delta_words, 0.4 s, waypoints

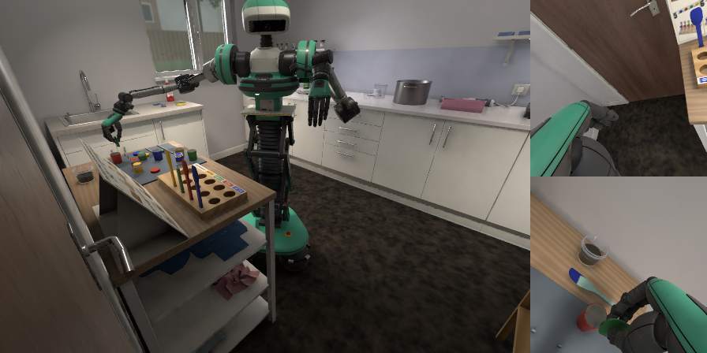R -781 373 1173, -1 100 1, -70 0 -72, 3, tips 15 38 124, 24 55 126, 6 56 125, -10 41 57, -21 40 52. L 171 220 880, 0 100 0, 23 0 97, 96, tips 15 12 123, 21 -106 124, 4 -106 125, -13 -107 122, -28 -104 102. Base. Camera 1347, -1 46 89, 100 3 0

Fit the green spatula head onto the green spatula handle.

R right 39 up 23 near 91 tipaway 0 close 3t502518493i498490496m499492496r499501499l500500500 L right 0 B500500500
